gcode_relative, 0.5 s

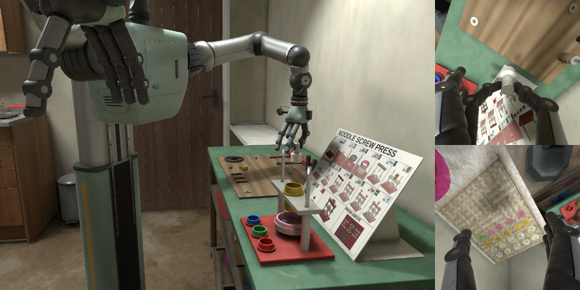R 376 -545 440, 0 0 -100, 0 100 0, 126, tips 0 -75 145, 23 74 147, 0 74 147, -23 74 147. L 476 331 202, -1 0 -100, 49 87 0, 16, tips 0 18 144, 23 -78 145, 0 -16 146, -23 -80 145. Base. Camera 678 -848 469, -39 89 -22, 92 40 -1

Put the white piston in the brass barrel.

T1 G91 G1 X0.0 Y0.3 Z0.1
T2 G91 G1 X13.5 Y-19.5 Z27.9 A-0.1 B0.0 C0.5 S1.0
M100 (base) 0.0 0.2 0.0
